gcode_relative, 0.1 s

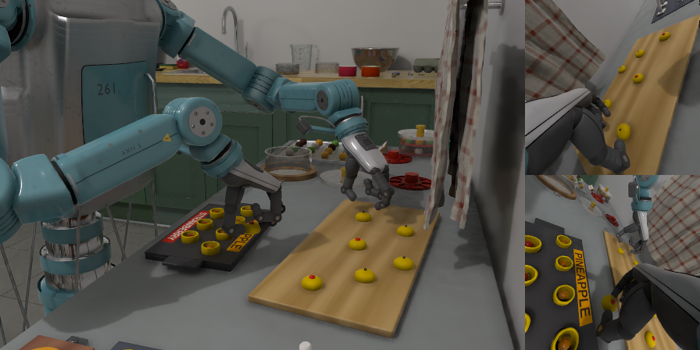R 461 -91 41, 0 0 -100, 69 72 0, 16, tips 16 21 107, 18 61 108, 7 43 71. L 607 109 39, 0 0 -100, -82 57 0, 32, tips 15 -14 109, 16 -79 110, 7 -43 74. Base. Camera 724 -769 346, -33 90 -27, 94 35 -1

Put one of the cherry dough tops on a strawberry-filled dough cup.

T1 G91 G1 X-21.5 Y10.2 Z-0.3 A-0.1 B-0.1 C0.6 S15.2
T2 G91 G1 X0.0 Y0.0 Z0.0 A0.0 B0.0 C0.0 S32.4
